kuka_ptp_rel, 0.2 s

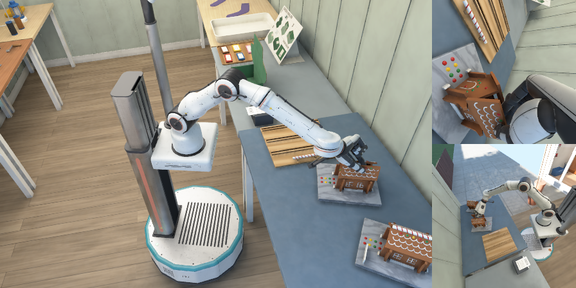R joints 23 41 75 -104 -61 34, 832 -155 168, 71 -14 -69, 6 99 -13, 3, tips 21 51 177, 34 75 179, 9 76 177, -15 61 80, -31 60 72. Torso joints 541. Base. Camera 441 -1157 1218, -15 72 -68, 99 13 -8

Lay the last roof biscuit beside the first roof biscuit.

PTP_REL {A1 0.01, A2 0.32, A3 0.20, A4 0.25, A5 0.30, A6 -0.67}
GRIP(0.0)
